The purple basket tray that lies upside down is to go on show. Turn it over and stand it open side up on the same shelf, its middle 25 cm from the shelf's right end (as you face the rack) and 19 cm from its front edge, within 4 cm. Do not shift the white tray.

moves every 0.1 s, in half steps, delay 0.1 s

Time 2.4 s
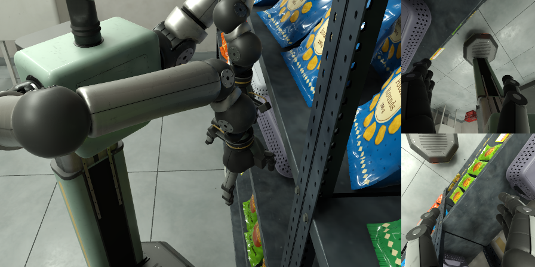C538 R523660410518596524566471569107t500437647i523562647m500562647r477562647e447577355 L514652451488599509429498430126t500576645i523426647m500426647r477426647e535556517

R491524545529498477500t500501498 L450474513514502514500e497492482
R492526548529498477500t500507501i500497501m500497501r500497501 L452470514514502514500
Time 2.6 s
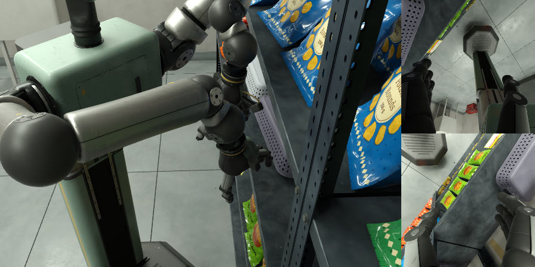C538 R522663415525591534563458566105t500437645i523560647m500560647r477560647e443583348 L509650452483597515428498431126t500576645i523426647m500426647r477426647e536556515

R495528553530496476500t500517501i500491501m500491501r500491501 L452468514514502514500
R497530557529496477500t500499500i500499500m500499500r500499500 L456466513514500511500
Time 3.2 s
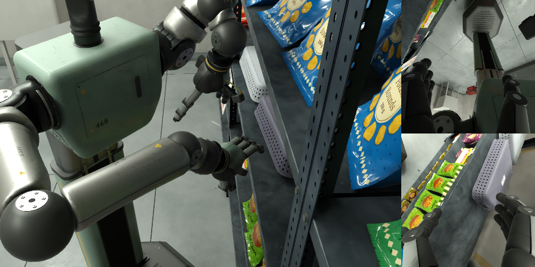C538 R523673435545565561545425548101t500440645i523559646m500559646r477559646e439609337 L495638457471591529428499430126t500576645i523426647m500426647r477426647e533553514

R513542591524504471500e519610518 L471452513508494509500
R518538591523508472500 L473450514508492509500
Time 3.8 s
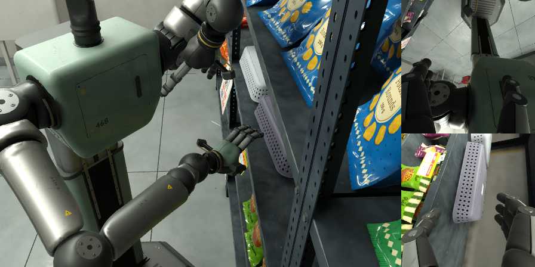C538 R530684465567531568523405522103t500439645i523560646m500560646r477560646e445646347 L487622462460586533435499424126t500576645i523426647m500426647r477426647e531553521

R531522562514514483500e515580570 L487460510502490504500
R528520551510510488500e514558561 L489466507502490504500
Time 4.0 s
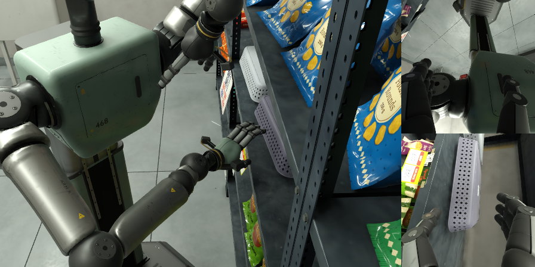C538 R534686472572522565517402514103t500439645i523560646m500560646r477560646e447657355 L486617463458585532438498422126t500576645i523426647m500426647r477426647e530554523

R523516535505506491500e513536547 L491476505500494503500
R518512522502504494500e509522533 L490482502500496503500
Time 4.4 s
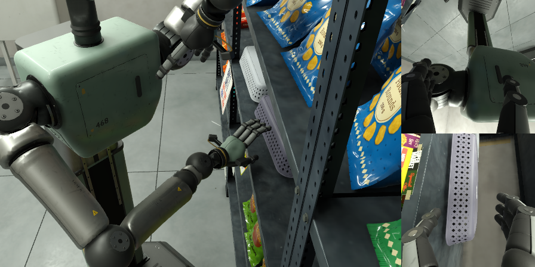C538 R540690479576516563512401510103t500439645i523560646m500560646r477560646e450666366 L485612464455584530441497419126t500576645i523426647m500426647r477426647e531556527

hold
hold
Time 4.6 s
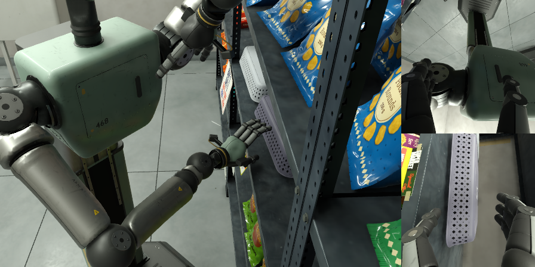C538 R540690480576516563512401510103t500439645i523560646m500560646r477560646e450667367 L485612464454584530442497419126t500576645i523426647m500426647r477426647e531556527

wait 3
R496498499 L491498498
hold
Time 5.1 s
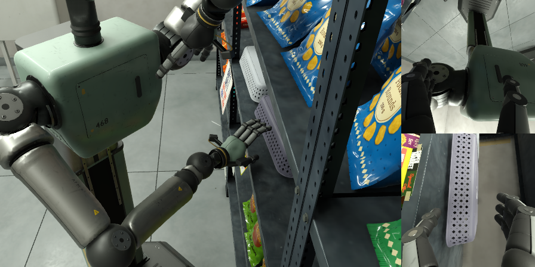C538 R540690480576516563512401510103t500439645i523560646m500560646r477560646e450667367 L485612464454584530442497419126t500576645i523426647m500426647r477426647e531557527

hold
L494500501
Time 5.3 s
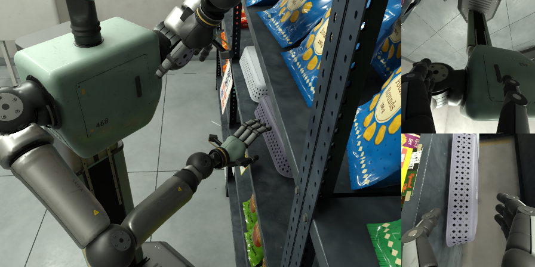C538 R540690480576516563512401510103t500439645i523560646m500560646r477560646e450667366 L484612464455584530442497419126t500576645i523426647m500426647r477426647e531557527

hold
hold
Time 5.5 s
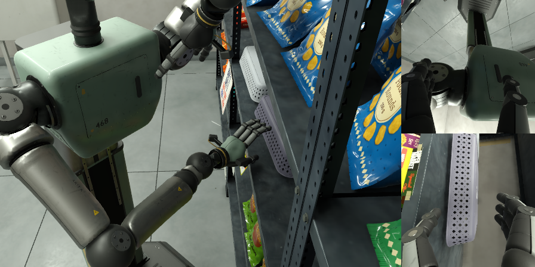C538 R540690480576516563512401510103t500439645i523560646m500560646r477560646e450666366 L484612464454584530442497419126t500576645i523426647m500426647r477426647e532557527

R502504504
R506512508
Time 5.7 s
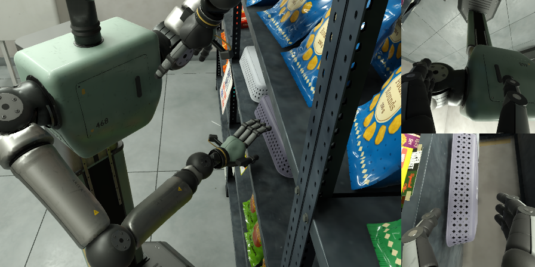C538 R540690480576516563512401510103t500439645i523560646m500560646r477560646e450666366 L484612464454584530442497419126t500576645i523426647m500426647r477426647e532557527

R513518513
R517518517
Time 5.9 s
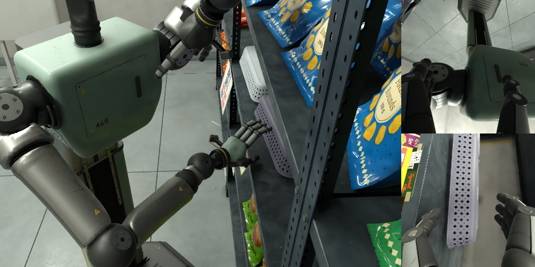C538 R541691481576516563512401510103t500439645i523560646m500560646r477560646e451667368 L484612464454584530442497419126t500576645i523426647m500426647r477426647e532557527

R523514522500502500500
R529508524
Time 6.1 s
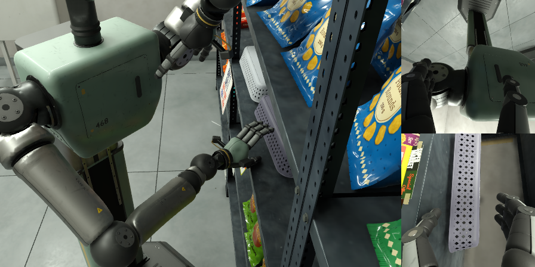C538 R543693482576516563512401510102t500439645i523560646m500560646r477560646e452668371 L484612464454584530442497419126t500576645i523426647m500426647r477426647e532557527

R532502527500502500500e523498538
R532500527t500496500e525496536
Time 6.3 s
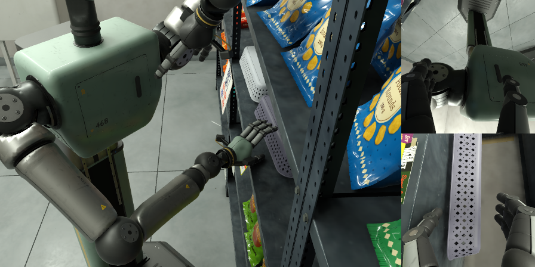C538 R546694485577516562512401510100t500442645i523560646m500560646r477560646e453669374 L484612464455584530442497419126t500576645i523426647m500426647r477426647e532557527

R534500528e523498538
R532498527t500495499e519500539
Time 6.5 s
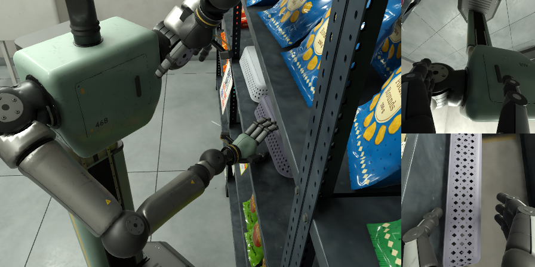C538 R550694488577516562512401510100t500442645i523560646m500560646r477560646e456668378 L484612464455584530442497419126t500576645i523426647m500426647r477426647e532557527

R532494527503502497500e516500540
R526490525506502492500t500495499
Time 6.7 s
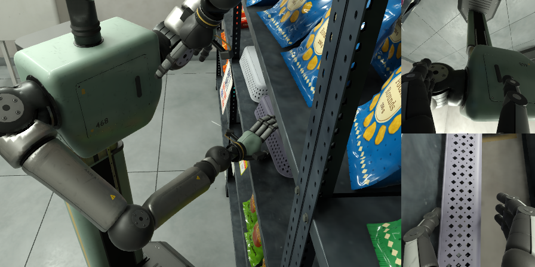C538 R554694491577516562512401510101t500441646i523560646m500560646r477560646e458668382 L484612464454584530442497419126t500576645i523426647m500426647r477426647e532557527

R513482513510500488500t500495499
R496474499513500482500t500501500i500498500m500498500r500498500
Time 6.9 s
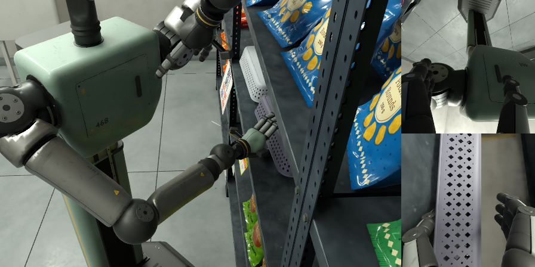C538 R558693494578513561510401508103t500439645i523560646m500560646r477560646e460669387 L484612464454584530442497419126t500576645i523426647m500426647r477426647e532557527

R486470491514500480500t500505500
R485468490515500482500t500511502i500495501m500495501r500495501
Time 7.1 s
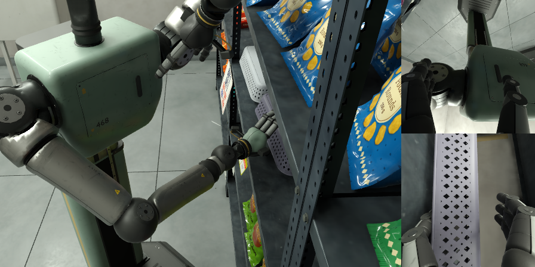C538 R558691494578505562504400503105t500437645i523559646m500559646r477559646e459671387 L484612464454584530442497419126t500576645i523426647m500426647r477426647e532557527

R485468490515500482500t500519501i500491501m500491501r500491501
R483468489514500480500t500519501i500490501m500490501r500490501
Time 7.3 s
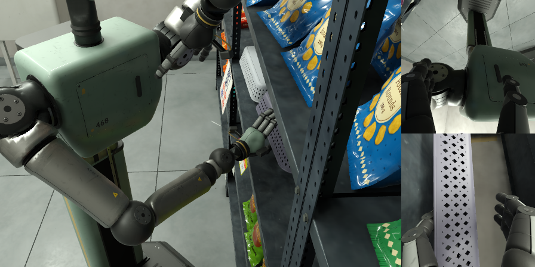C538 R556687493579496562497400497098t500441645i523557647m500557647r477557647e457673387 L484612464454584530442497419126t500576645i523426647m500426647r477426647e532557527

R483466486514500480500t500521500i500490501m500490501r500490501
R482466485515500482500t500513499i500495500m500495500r500495500e490510500
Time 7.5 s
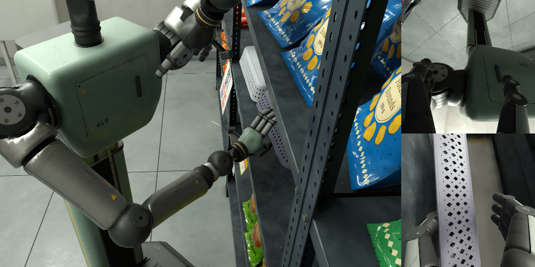C538 R555684492578487561490401492081t500452646i523551647m500551647r477551647e455675387 L484612464454584530442497419126t500576645i523426647m500426647r477426647e532557527

R480468481514502483500t500509499i500497500m500497500r500497500
R478472476511504486500t500504500
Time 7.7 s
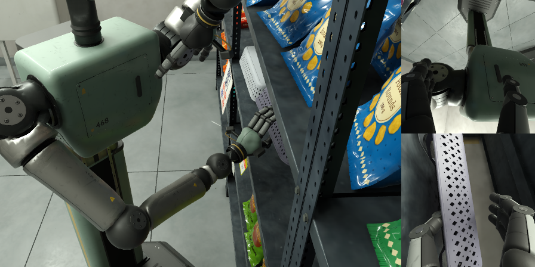C538 R553680490577479560483402487068t500461646i523546648m500546648r477546648e454676387 L484612464454584530442497419126t500576645i523426647m500426647r477426647e532557527

R476476475509506489500t500503500
R475478474505508491500t500491499i500497499m500497499r500497499
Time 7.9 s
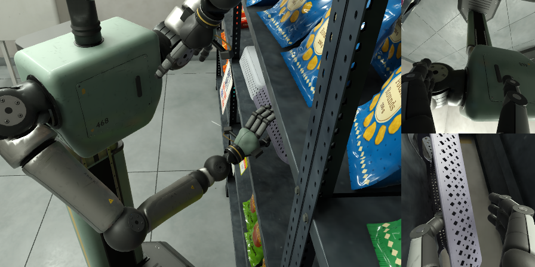C538 R551677487576472558478404483065t500463646i523546648m500546648r477546648e452677386 L484612464454584530442497419126t500576645i523426647m500426647r477426647e532557527

R475482471504510493500t500489499
R474486468505510494500t500499499i500501499m500501499r500501499
